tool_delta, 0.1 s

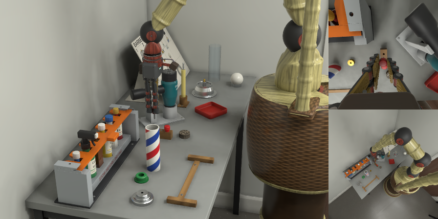R -51 750 1647, 0 100 0, 29 0 96, 20. Camera 874, -1 42 91, 100 2 0

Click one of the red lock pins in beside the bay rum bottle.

R516492446500499500481
